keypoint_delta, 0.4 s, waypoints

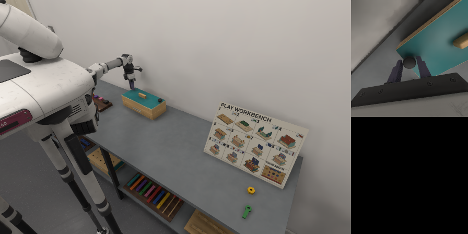R -354 712 1324, 0 100 -1, 47 -1 -88, 37. Base. Camera 1651, -2 61 80, 100 3 0

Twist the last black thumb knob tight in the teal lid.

R500499500509500486492501516 B499500500
